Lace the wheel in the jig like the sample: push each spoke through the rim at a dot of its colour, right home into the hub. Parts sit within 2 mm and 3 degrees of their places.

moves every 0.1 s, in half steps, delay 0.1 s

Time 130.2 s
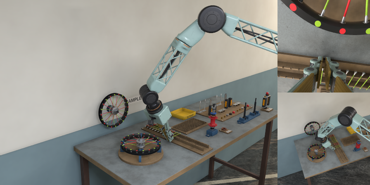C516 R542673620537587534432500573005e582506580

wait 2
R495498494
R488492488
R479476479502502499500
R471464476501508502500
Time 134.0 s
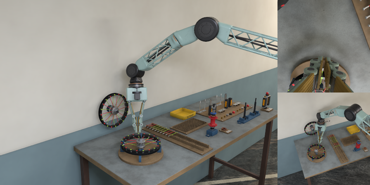C516 R497662624503595469599500511005e587519613

R502506477493500499500
R503504483
R501502488497500499500
R502500490
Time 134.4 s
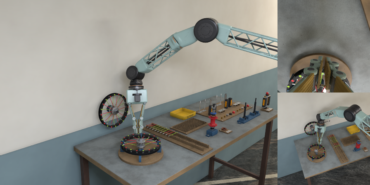C516 R497663619504594465599500511005e586520612

R500502491
R500502491
hold
hold
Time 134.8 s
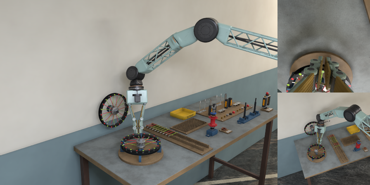C516 R497664617504593465599500511005e586520611

hold
R502500499500500500510
R502500499500500500504
hold
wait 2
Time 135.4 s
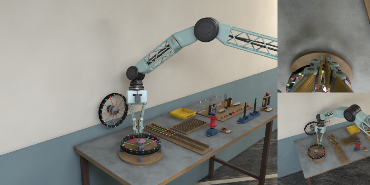C516 R497664617504593465599500511005e586520611

hold
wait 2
R499500503
R499498512
R498498514
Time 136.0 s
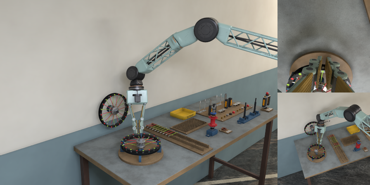C516 R497664617504593465599500511010e586520611

hold
hold
R500500500
R500500500500500500490
